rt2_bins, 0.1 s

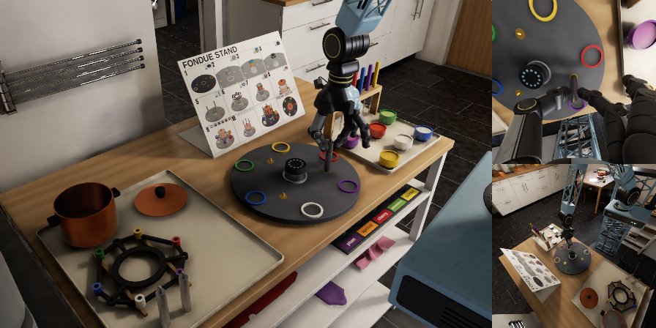R 556 -251 111, 1 0 -100, -44 -90 -1, 11, tips 0 -19 175, 30 94 176, 0 15 177, -30 94 176. Camera 71 637 727, 55 -61 -57, -74 -67 0

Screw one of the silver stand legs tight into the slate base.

0 127 128 128 128 128 84 255 128 128 128 128 128 128 128 128 128 128 128 128
